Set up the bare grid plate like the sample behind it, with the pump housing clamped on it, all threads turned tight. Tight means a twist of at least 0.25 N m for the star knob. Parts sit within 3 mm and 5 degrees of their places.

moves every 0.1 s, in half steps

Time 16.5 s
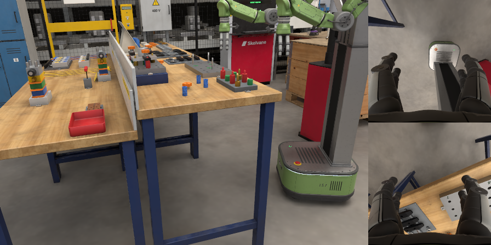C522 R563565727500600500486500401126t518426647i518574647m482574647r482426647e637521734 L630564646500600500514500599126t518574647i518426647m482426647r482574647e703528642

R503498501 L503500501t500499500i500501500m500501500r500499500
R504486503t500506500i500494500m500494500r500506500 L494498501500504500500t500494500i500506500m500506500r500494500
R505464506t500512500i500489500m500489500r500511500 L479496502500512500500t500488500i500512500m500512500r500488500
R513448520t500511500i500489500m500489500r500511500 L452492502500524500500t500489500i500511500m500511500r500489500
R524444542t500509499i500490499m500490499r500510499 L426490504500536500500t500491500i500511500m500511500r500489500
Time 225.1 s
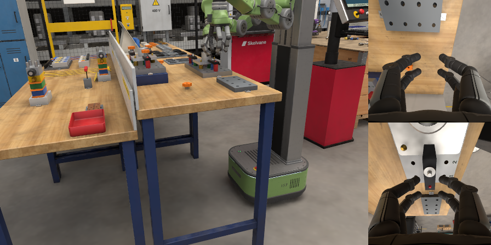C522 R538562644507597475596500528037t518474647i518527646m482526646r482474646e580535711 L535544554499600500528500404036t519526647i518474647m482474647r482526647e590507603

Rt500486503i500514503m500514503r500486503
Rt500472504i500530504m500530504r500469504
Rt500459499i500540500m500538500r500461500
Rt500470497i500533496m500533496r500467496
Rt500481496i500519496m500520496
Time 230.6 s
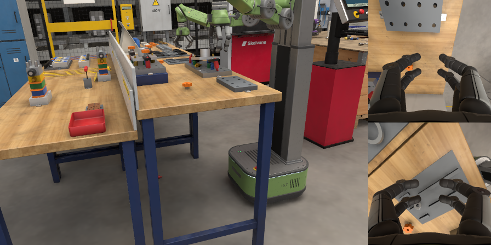C522 R499570782503599512596501471036t518474631i518526631m482526631r482474631e567525746 L536544554499600500528500404036t519526647i518474647m482474647r482526647e590507603

R587488581504490498500e548506511
R587486581504490498500e540514513 Le497498499
R586486580505492497500
R588488581504492495500
R585488578503490496500
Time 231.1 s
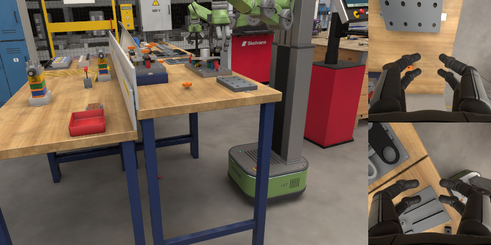C522 R521567803502599515598501479036t518474631i518526631m482526631r482474631e579527749 L535544554499600500528500404036t519526647i518474647m482474647r482526647e590507603

R577488571504492498500
R558492551504494498500
R534494532
R519498515
R512498510502498499500
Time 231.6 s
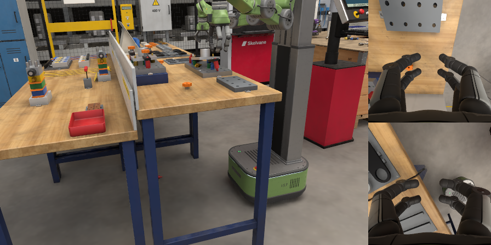C522 R534565815502599517599500484036t518474631i518526631m482526631r482474631e583526752 L535544554499600500528500404036t519526647i518474647m482474647r482526647e590507603

R507498505
R506498504
hold
hold
hold
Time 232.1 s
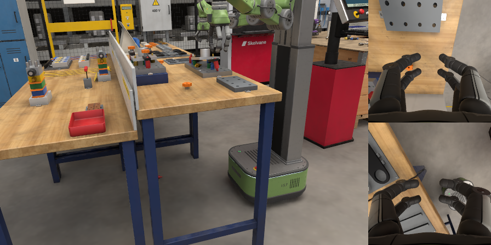C522 R535565816502598517599500485036t518474631i518526631m482526631r482474631e583526752 L535544554499600500528500404036t519526647i518474647m482474647r482526647e590507603

Rt500498502i500502502m500502502r500498502
Rt500489510i500512510m500512510r500488510
Rt500472516i500529516m500529516r500471516
R503500501t500464513i500536513m500536513r500464513
Rt500470506i500530506m500530506r500470506
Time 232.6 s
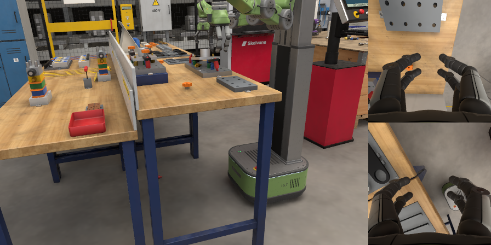C522 R535565816503598517599500485091t518447647i518553647m482554647r482447647e583526752 L535544554499600500528500404036t519526647i518474647m482474647r482526647e590507603

Rt500481500
Rt500490499i500508500m500508500r500492500
Ri500506499m500505499r500494499
Rt500497499i500504499
hold
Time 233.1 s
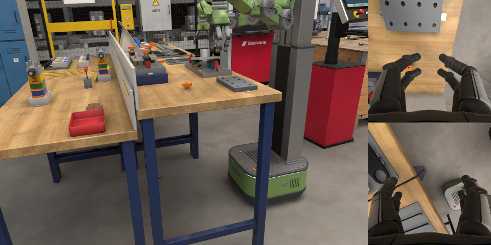C522 R535565816503598517599500485126t519426647i518573647m482573647r482427647e583526752 L535544554499600500528500404036t519526647i518474647m482474647r482526647e590507603

R503500501500496500500 L514502493500504500500t500505500i500495500m500495500r500505500
R505502504497488499500e498508505 L535506480499508498500t500511500i500489500m500489500r500511500e505502497
R505502506497480499500 L564512463498514496500t500515500i500485500m500485500r500515500e530508493
R507504510497472499500 L592518451498522496500t500517500i500482500m500483500r500518500
R507504510496466500500 L609522444497526495500t500517500i500482500m500482500r500518500
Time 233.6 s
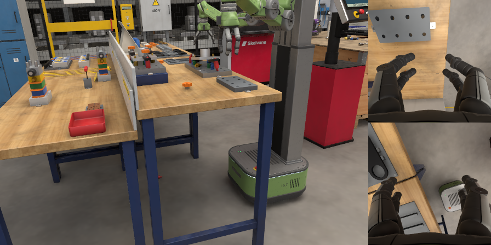C522 R535566818501599516600499499126t519425646i518574647m482574647r482426647e583527752 L547547547501600499518499402067t519542647i518459647m482459647r482541647e596509602

R507506510496464500500 L617526447497526495500t500517500i500482499m500481500r500518500
R507506510496466500500 L619524452499526494500t500516500i500482499m500481500r500518500
R507508510497466499500 L621524456498526492500t500519499i500482499m500482499r500518499
R508508512497464499500 L622524462498528492500t500516499i500484499m500485499r500516499
R506508512496464500500 L626524469498528492500t500509500i500490500e547530505
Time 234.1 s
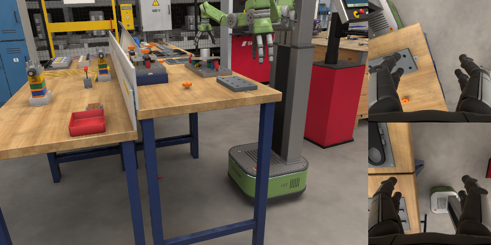C522 R537568820497599512595499531126t519425646i518574647m482574647r482426647e584526754 L579553535506600497493497400125t519571646i518431647m482430647r482570647e609518600

R506506512496466500500 L627524476498526492500t500503500
R507508510497466499500 L628524482498526492500m500499500
R506506508497472499500 L629524488498526492500e544528516
R505504506497480499500 L627524493500526491500e541524519
R503502505498488501500 L626524501500528491500
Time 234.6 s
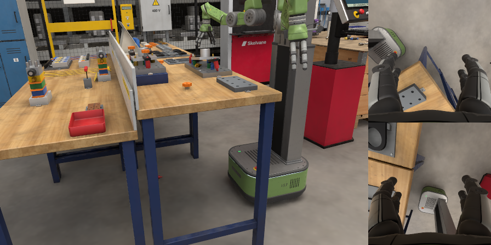C522 R538570822495600507583500556126t519425646i518574647m482574647r482426647e584524756 L613560530511599494469497405126t519574646i518426647m482426646r482574646e621526604

R502502504500494500500 L624524506500526491500
R501498502500498500500 L602518506501522493500e528526515
R502500499500498500500 L570514505502514495500
L539508505500508496500
L521504502
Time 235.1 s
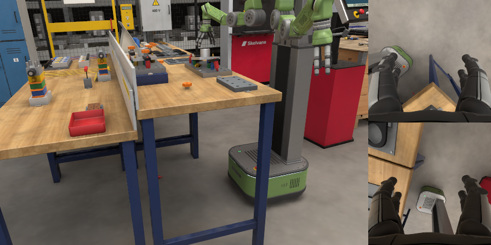C522 R538570823495600507581500559126t519425646i518574647m482574647r482426647e584524757 L636564531515599492453500412126t519574646i518426647m482426646r482574646e628533607

R501500502 L513502503499502498500
L507500501500502500500
L504500500
hold
L503500501
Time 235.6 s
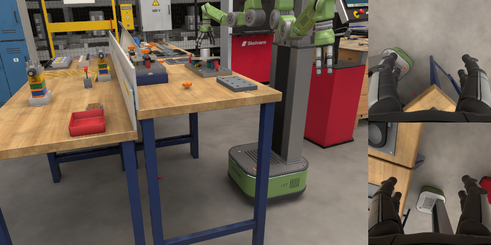C522 R538570823495600507581500559126t519425646i518574647m482574647r482426647e584524757 L638565532515599492452500412126t519574646i518426647m482426646r482574646e628534607

hold
hold
hold
B496499500
B485495500
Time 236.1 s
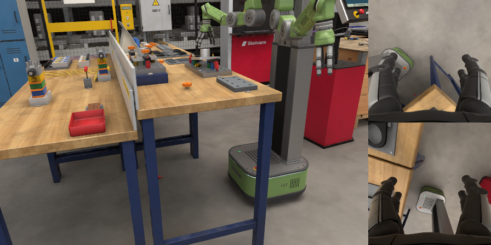C522 R538570823495600507581500559126t519425646i518574647m482574647r482426647e584524757 L639565532515599492452500412126t519574646i518426647m482426646r482574646e629534608

B470489501
B458485501
B451482501
B450482501
B456484501
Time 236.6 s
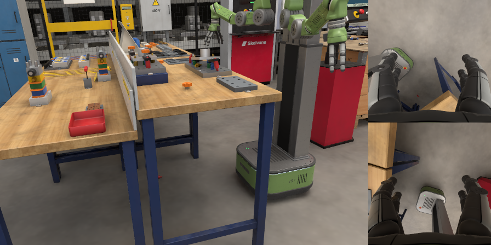C522 R558570837494600507581500559126t519425646i518574647m482574647r482426647e603524770 L659565546515599492453499412126t519574646i518426647m482426646r482574646e648534621

B469489501
B485495500
hold
hold
hold
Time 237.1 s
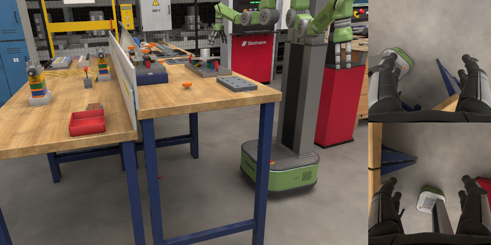C522 R563570841495600507581500559126t519425646i518574647m482574647r482426647e610524775 L665565550515599492452500412126t519574646i518426647m482426646r482574646e655534626

hold
hold
hold
hold
hold
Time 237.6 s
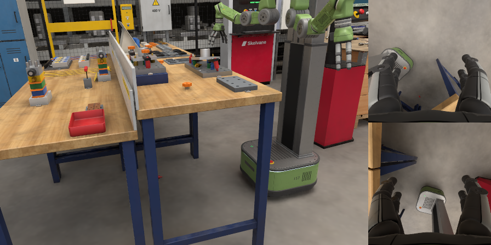C522 R564570841495600507581500559126t519425646i518574647m482574647r482426647e610524775 L666565551515599492453500412126t519574646i518426647m482426646r482574646e655534626

hold
R488498477500504500500t500503500i500499500m500499500r500501500e500510491 L474500502500504500500t500498500i500501499m500502500r500498500
R478496453498508501500t500508501i500493500m500494500r500507500 L447498511503508501500t500492500i500507499m500507500r500493500
R464496426497512499500t500513500i500488500m500488500r500512500 L416496520504512503500t500487500i500511500m500512500r500488500
R454494405497516499500t500511500i500489500m500489500r500511500 L394494525504516503500t500489500i500512500m500512500r500488500
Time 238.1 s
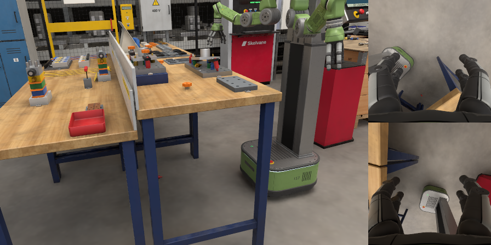C522 R559569832495600507584500555117t518434647i518567647m482567647r482434647e610526771 L655564553514599492448500415116t519566647i518433647m482434647r482566647e652533628

R448494394497518499500t500508500i500489500m500490500r500511500 L383496531506518504500t500492500i500512500m500512500r500488500
R446492390496518500500t500505500i500489500m500489500r500511500 L380496532506520504500t500495500i500512500m500512500r500488500
R446492390496518500500t500504500i500489500m500489500r500511500 L381496536505520504500t500496500i500512500m500512500r500488500
R446494390496518500500t500505500i500489500m500490500r500511500 L382494542505520504500t500495500i500512500m500512500r500488500
R446494390496520500500t500507500i500489500m500489500r500511500 L383494548505518506500t500493500i500512500m500512500r500488500
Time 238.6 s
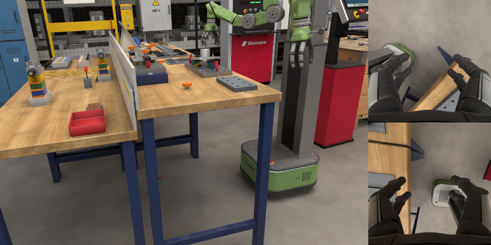C522 R545568803497600506592500540089t518445647i518550647m482550647r482451647e610528761 L623563562511599494433503425087t519555647i518452647m482452647r482548647e644528632

R446492390494520501500t500508500i500489500m500489500r500511500 L384494550505518506500t500491500i500512500m500512500r500488500
R446492390494518501500t500509500i500489500m500489500r500511500 L388494553505520504500t500491500i500512500m500512500r500488500
R446494390496518500500t500509500i500488500m500488500r500512500 L388494557505520504500t500491500i500512500m500512500r500488500
R446492390496518500500t500509500i500495500m500490500r500505500 L390494561505518506500t500491500i500505500m500505500r500495500
R446492390496518500500t500508500i500495500m500495500r500506500 L392494562505518506500t500490500i500505500m500505500r500495500
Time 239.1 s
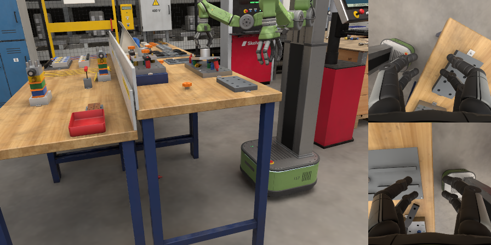C522 R530566773498600503597501523059t518459647i518534647m482533647r482466647e603529756 L592562576507600496421503438057t519541647i518468647m482469647r482531647e635523634

R448492390496518500500t500511500i500496500m500497500 L395494567505520504500t500488500i500504500
R448492390496518500500t500502500i500494499m500494499r500506499 L397494571503520505500t500499499i500504499m500505499r500496499
R448492394496518500500t500505498i500488497m500489497r500511497e447484471 L399494574504518507500t500495499i500512498m500511498r500488498
R453492403496518500500t500504500i500499500m500500499r500500499e451474469 L401494575505518506500t500496500i500501500m500501500r500499500e450500508
R465492428496512500500t500505500i500498500m500498500r500502500e463478476 L407494577505520504500t500494499i500504499m500504499r500496499
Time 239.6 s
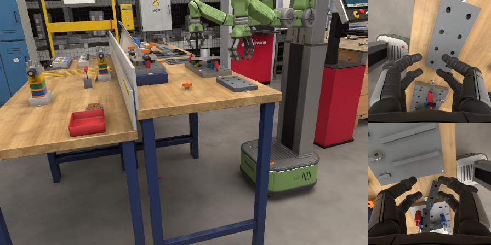C522 R516564744500600501600500506041t518468646i518525645m482525645r482475645e590525749 L563561595503600499412502453038t519530646i518477646m482477646r482523646e624521636

R480496456498506501500t500502500i500505501m500505501r500495501 L414496573503518505500t500498501i500495501m500495501r500505501
R489496479498504501500 L439494556503512505500
R495498491e491494496 L466496535502508504500t500500501
R499496494e495492498 L485496519
Re499492498 L492496511e494502501
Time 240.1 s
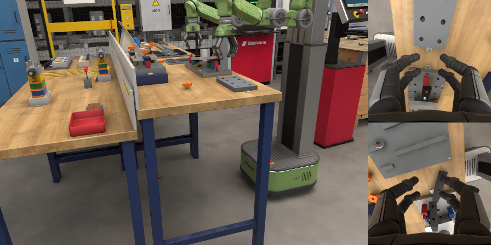C522 R513564737500600500600500503043t518470646i518529646m482529646r482471646e586523746 L548560608501600500407501463040t519528647i518472647m482473647r482528647e616519639

R501500497 L496500506501502502500
L497500504
hold
L501498502
hold
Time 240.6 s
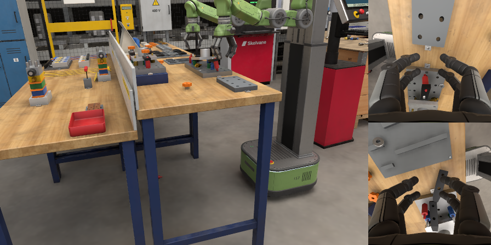C522 R512564737500600500600500503043t518470646i518529646m482529646r482470646e586522746 L547560609500600500407500464040t519528647i518472647m482472647r482528647e615520639

hold
R503498501500502500500
hold
hold
hold
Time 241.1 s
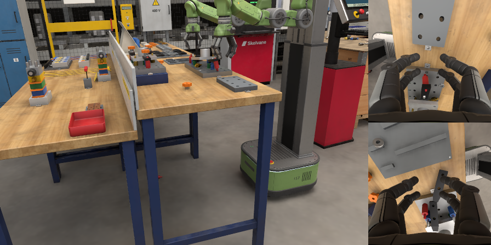C522 R513564737500600500600500502043t518470646i518529646m482529646r482470646e586522746 L547560609500600500407500464040t519528647i518472647m482472647r482528647e615520639

hold
hold
L504496500
hold
L503498501
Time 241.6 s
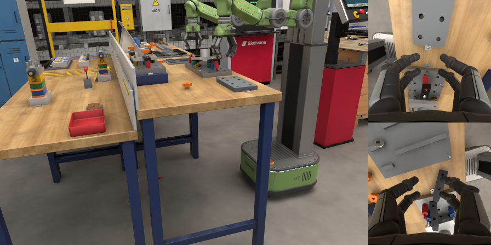C522 R513564737500600500600500502043t518470646i518529646m482529646r482470646e586522746 L548560609500600500407500464040t519528647i518472647m482472647r482528647e615520639

hold
hold
R517514503504508500500i500498500m500499500r500501500 L504478498500496500500t500497499i500503499m500503499r500497499
R532532506511518499500t500504500i500493499m500493499r500507499 L505456493500490500500t500493498i500509498m500509498r500491498
R548552511517526498500t500500501i500499500m500499500r500501500 L513450478498474501500t500497499i500503499m500503499r500497499
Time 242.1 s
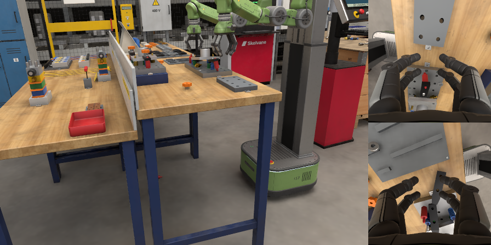C522 R515567737501600504600499496040t518471646i518527646m482528646r482472646e589525746 L548556608500600500408501461034t519525646i518475646m482475646r482525646e615516638

R556560512521530498500t500504500i500494499m500494499r500506499 L518456461500454500500t500501501i500499501m500499501r500501501
R545550509518524500500t500500501i500502501m500502501r500498501 L525468447500436500500m500496501
R525530505511514499500 L525480440500428500500e502484472
R513518503506508499500t500499500 L526486437500424500500r500501500
R505512502i500502500 L526486437500422500500i500499500e502490472
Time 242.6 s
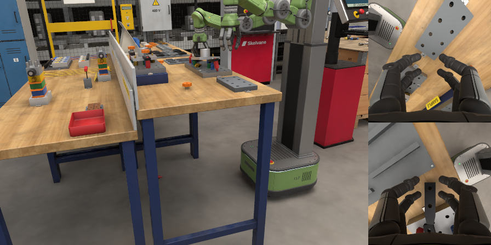C522 R525578740503599516598500478039t518472647i518527647m482527647r482473647e597532745 L554548594500600501444501417035t519526647i518475647m482474646r482525647e616509633

R504506503 L527484439498422501500e503488471
R505502502500502500500 L529486438498424501500e501492470
L527484439498426501500e499490467
R503500501 L527486443500430500500e497490468
L520488456500444500500e498492474
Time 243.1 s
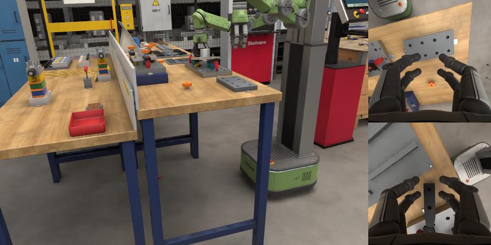C522 R525579740504599517597501476040t518472647i518528647m482527647r482472647e597533745 L560544577499600500510500401036t519526647i518474647m482474646r482526646e617506625

L514494470499462498500
L509496487497480499500
L504496498498494501500
hold
hold
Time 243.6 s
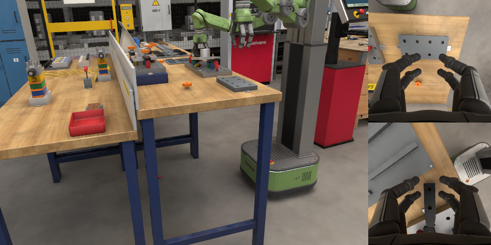C522 R525579740504599517597500476040t518472647i518528647m482527647r482472647e597533745 L562544573500600500528500404036t519526647i518474647m482474646r482526646e617505622

hold
hold
R502514504
R502528504
R502532504
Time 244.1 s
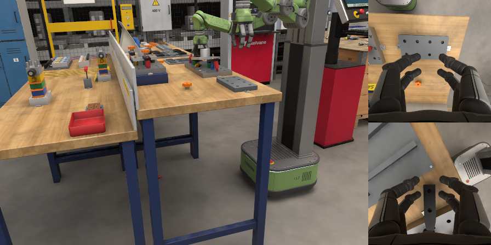C522 R525582740504599517597500476040t518472647i518528647m482527647r482472647e597535745 L562544573500600500528500404036t519526647i518474647m482474646r482526646e617505622

R502528504t500503500i500497500m500497500r500503500
R503518501500500500500t500508500i500491500m500491500r500509500
Rt500512500i500488500m500488500r500512500
R501500502t500503499i500496499m500496499r500504499
Rt500504498i500493497m500491497r500509497
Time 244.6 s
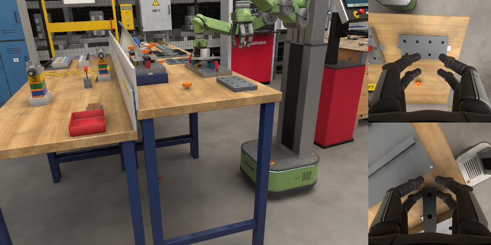C522 R525586740504598517597500477021t518482646i518519647m482521647r482478647e597537745 L562544573500600500528500404036t519526647i518474647m482474646r482526646e617505622

Rt500506497i500489495m500485494r500515494
Rt500509497i500486495m500482493r500518493
Ri500490496
Ri500496499
hold
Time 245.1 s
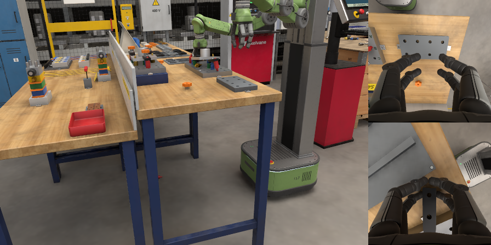C522 R525587740504598517597500477000t518490643i518505641m482520646r482479646e597537745 L562544573500600500528500404036t519526647i518474647m482474646r482526646e617505622

hold
hold
hold
hold
hold
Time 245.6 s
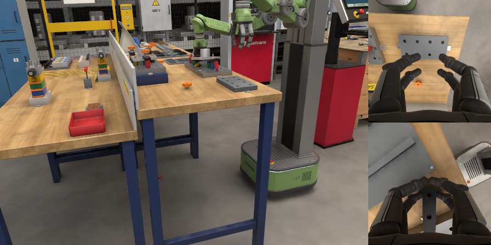C522 R525587740504598517597500476000t518490643i518506641m482520646r482479646e597537745 L562544573500600500528500404036t519526647i518474647m482474646r482526646e617505622

hold
hold
R505484504502500499500
R504468507
R504458507502498499500
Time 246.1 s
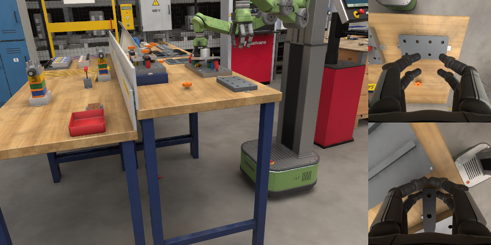C522 R525584741504598518597500476000t518490643i518506641m482520646r482479646e597535745 L562544573500600500528500404036t519526647i518474647m482474646r482526646e617505622

R502456504504500498500
R502456499506500499500
R500458496506500499500
R500460491505500497500
R498460487506500499500
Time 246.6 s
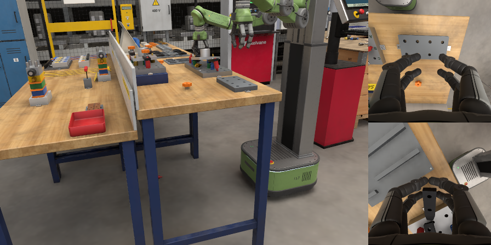C522 R525573740506597522597500477000t518490643i518506641m482520646r482479646e595528744 L562544573500600500528500404036t519526647i518474647m482474646r482526646e617505622

R497462486506500499500
R497462481506500499500
R495464478505500497500
R496468475505500497500
R495470473506500499500
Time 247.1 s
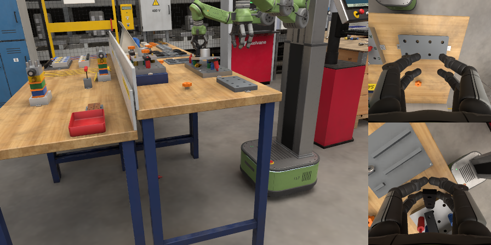C522 R524564735507596528597500477000t518490643i518506641m482520646r482479646e592519740 L562544573500600500528500404036t519526647i518474647m482474646r482526646e617505622

R494472471506500499500
R493474470506500499500
R494476467506500499500
R494478467506500499500
R493480470504500498500
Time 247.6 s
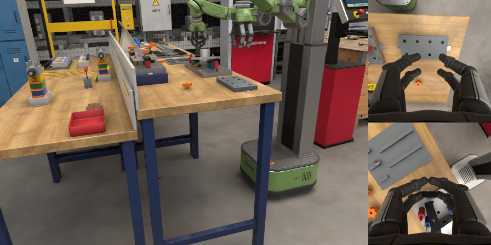C522 R522557726508593535597500477000t518490643i518506641m482520646r482479646e587511734 L562544573500600500528500404036t519526647i518474647m482474646r482526646e617505623

R495478478502500499500
R500476487502500499500
R502476495
R502482499
R501488502
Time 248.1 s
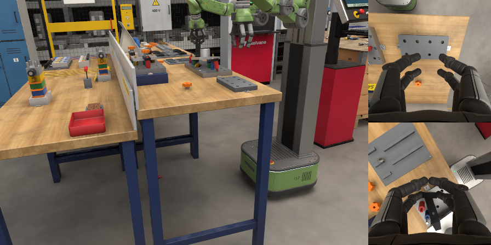C522 R521553722509592537597499477000t518490643i518506641m482520646r482479646e585506732 L562544573500600500528500404036t519526647i518474647m482474646r482526646e617505623

R501490502499500503500
hold
hold
hold
hold
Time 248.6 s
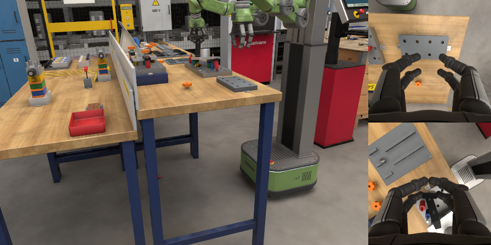C522 R521552722508593537597500477000t518490643i518506641m482520646r482479646e585505732 L562544573500600500528500404036t519526647i518474647m482474646r482526646e617505622

R501496502
hold
hold
hold
hold
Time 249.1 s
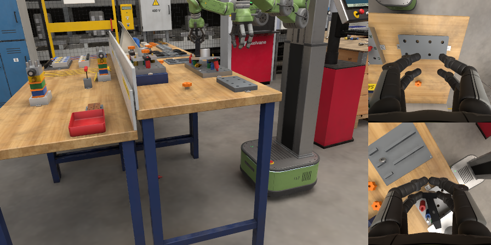C522 R521552722509593537597500477000t518490643i518506641m482520646r482479646e585505732 L562544573500600500528500404036t519526647i518474647m482474646r482526646e617505623

hold
hold
hold
hold
hold
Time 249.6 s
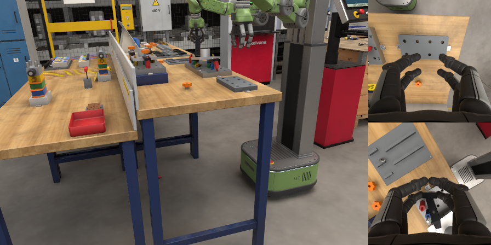C522 R521552722508593537597500477000t518490643i518506641m482520646r482479646e585505732 L562544573500600500528500404036t519526647i518474647m482474646r482526646e617505623

hold
hold
hold
hold
hold
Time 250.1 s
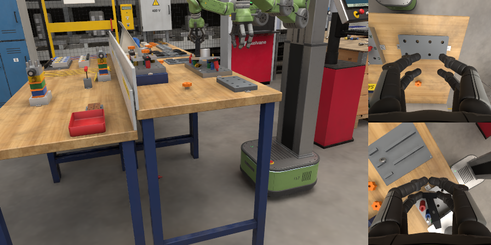C522 R521552722508593537597500477000t518490643i518506641m482520646r482479646e585505732 L562544573500600500528500404036t519526647i518474647m482474646r482526646e617505623

hold
hold
hold
hold
hold
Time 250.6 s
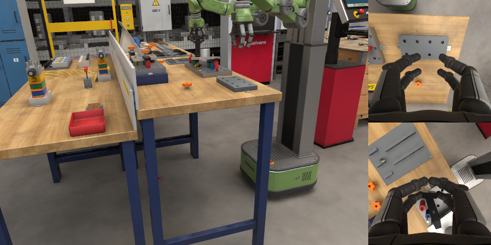C522 R521552722508593537597500477000t518490643i518506641m482520646r482479646e585505732 L562544573500600500528500404036t519526647i518474647m482474646r482526646e617505623

hold
hold
hold
hold
hold
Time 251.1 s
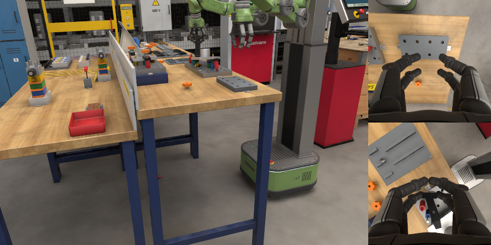C522 R521552722508593537597500477000t518490643i518506641m482520646r482479646e585505732 L562544573500600500528500404036t519526647i518474647m482474646r482526646e617505623

hold
hold
hold
hold
hold
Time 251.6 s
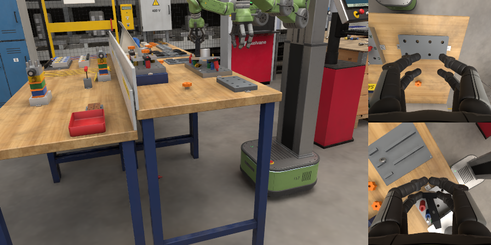C522 R521552722508593537597500477000t518490643i518506641m482520646r482479646e585505732 L562544573500600500528500404036t519526647i518474647m482474646r482526646e617505623

hold
hold
hold
hold
hold
